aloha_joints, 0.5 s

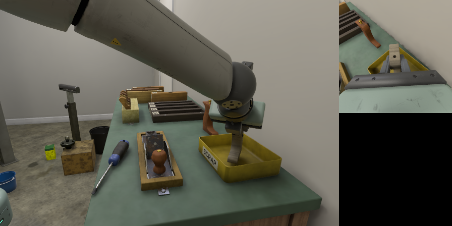R joints 26 44 40 84 31 29 -78, 735 143 99, 48 64 -60, 80 -61 0, 24. Torso joints 419. Camera 464 -307 287, 17 94 -30, 98 -18 0
[0.446, 0.760, 0.704, 1.467, 0.549, 0.510, -1.370, 0.22, 0.419]

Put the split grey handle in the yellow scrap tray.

[0.443, 0.780, 0.703, 1.472, 0.544, 0.494, -1.380, 0.51, 0.419]
